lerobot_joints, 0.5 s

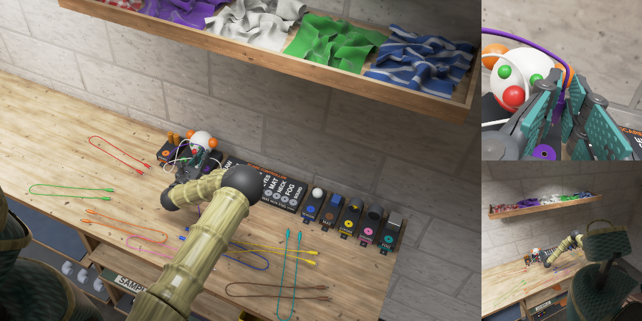R joints 95 12 42 91 -1 84 138, 938 -22 962, 99 -11 0, -11 -99 -1, 11. Torso joints 745. Camera -117 -545 2249, 63 22 -75, 33 -94 0
{"j1.pos": 95.2, "j2.pos": 11.7, "j3.pos": 41.6, "j4.pos": 91.0, "j5.pos": -0.8, "j6.pos": 83.8, "j7.pos": 138.1, "grip.pos": 10, "t1.pos": 745.2}

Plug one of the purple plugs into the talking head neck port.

{"j1.pos": 93.8, "j2.pos": 11.5, "j3.pos": 41.4, "j4.pos": 90.7, "j5.pos": -1.4, "j6.pos": 84.6, "j7.pos": 138.5, "grip.pos": 0, "t1.pos": 745.3}
